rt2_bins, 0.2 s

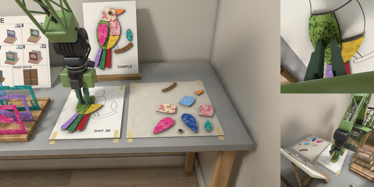R 915 229 7, 0 0 -100, 25 -97 0, 14. Camera 358 -220 503, 77 31 -56, 35 -94 -4

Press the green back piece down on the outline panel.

0 128 128 126 128 128 128 220
